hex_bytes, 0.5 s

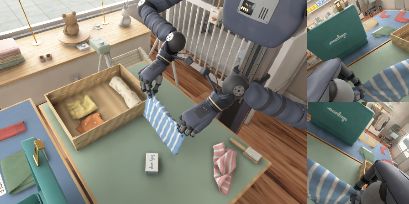R 6 584 592, -6 99 -16, -82 -14 -55, 0, tips 14 32 124, 18 47 124, 6 45 63, -10 43 56, -22 42 51. L 116 585 431, -22 97 9, 82 13 56, 0, tips 15 -37 125, 17 -52 126, 6 -45 63, -10 -43 56, -22 -42 51. Base. Camera 1604, 2 72 69, 100 -3 0

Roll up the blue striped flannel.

8177CA8AA81080A7E7FFF8008008008008008008008008008008008008008008007CB833893800800800FFF800800800800800800800800800800800800800800800800800800
